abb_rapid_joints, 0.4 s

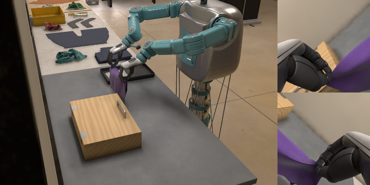R joints 86 30 -96 102 31 -72 86, 571 -96 1015, 21 0 -98, 98 0 21, 0, tips 16 43 123, 21 56 125, 4 54 124. L joints 97 32 -109 104 34 -65 93, 571 122 1015, 21 0 -98, -98 0 -21, 0, tips 15 -43 122, 21 -55 124, 4 -54 124. Torso joints 372. Base. Camera 1010 1498 1736, -31 -82 -48, -94 35 0
T_ROB_R: MoveAbsJ [86.2,29.8,-96.1,102.2,30.7,-72.2,85.8], vmax, fine, tool0;
T_ROB_R: g_MoveTo 0.0;
T_ROB_R: Set_thumb [15.6,43.4,122.8];
T_ROB_R: Set_index [21.2,55.9,124.7];
T_ROB_R: Set_middle [3.9,54.1,123.9];
T_ROB_L: MoveAbsJ [96.7,32.3,-109.5,104.1,34.5,-64.7,92.5], vmax, fine, tool0;
T_ROB_L: g_MoveTo 0.0;
T_ROB_L: Set_thumb [14.8,-42.6,122.4];
T_ROB_L: Set_index [21.3,-55.2,124.3];
T_ROB_L: Set_middle [4.0,-54.4,123.9];
Set_torso [371.7];
Set_base [0.0,0.0,0.0];

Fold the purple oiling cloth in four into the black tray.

T_ROB_R: Set_thumb [16.6,57.2,116.9];
T_ROB_R: Set_index [20.3,46.0,120.7];
T_ROB_R: Set_middle [4.5,52.4,122.4];
T_ROB_L: Set_thumb [16.8,-54.6,117.5];
T_ROB_L: Set_index [20.2,-46.1,120.7];
T_ROB_L: Set_middle [4.2,-51.4,122.5];
